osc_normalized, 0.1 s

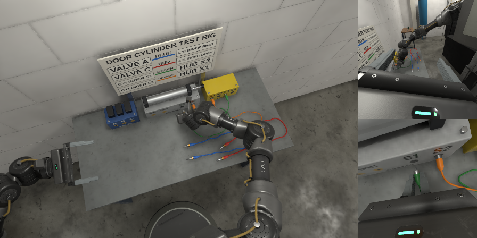R 634 -329 908, 51 -8 -86, -16 -99 0, 13. L 488 93 1282, -27 -96 -10, -91 28 -30, 110. Base. Camera 231 -115 2052, 32 -14 -94, -44 -90 -1

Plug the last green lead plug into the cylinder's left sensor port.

[0.026, 0.001, -0.003, 0.000, 0.000, 0.000, 0.99, 0.000, 0.000, 0.000, 0.000, 0.000, 0.000, -1.00, 0.000, 0.000, 0.000]
